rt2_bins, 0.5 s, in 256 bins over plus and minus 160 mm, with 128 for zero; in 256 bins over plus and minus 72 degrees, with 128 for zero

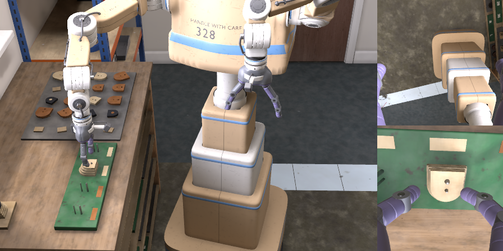R 471 -368 873, 1 -2 -100, 97 24 1, 47, tips 0 -32 146, 0 32 147. L 413 162 1123, 0 0 -100, 0 -100 0, 126, tips 0 75 146, 0 -74 147. Base. Camera 1635 372 2022, -75 -25 -61, -29 96 -3

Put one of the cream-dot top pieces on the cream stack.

0 48 66 133 129 129 117 160 128 128 128 128 128 128 127 127 128 128 128 128 0 128 128 128 128 128 128 128 128 128
